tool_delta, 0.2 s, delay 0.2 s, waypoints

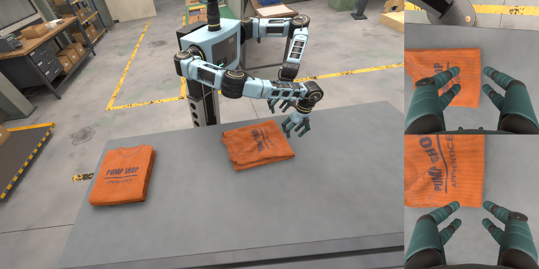R 342 687 629, -12 99 -2, 99 12 12, 40, tips 18 -28 131, 19 28 131, -19 28 131, -19 -28 131. L 320 686 814, -12 99 -2, 99 12 12, 41, tips 19 28 131, 19 -28 131, -19 -29 131, -19 29 131. Base. Camera 1635, -10 71 70, 99 13 0

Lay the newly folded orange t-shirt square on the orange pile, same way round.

R500505543500500500500t500500500i500500500m500499500r500500500 L500505543500500500499t500501500i500500500m500499500r500501500 B500500500
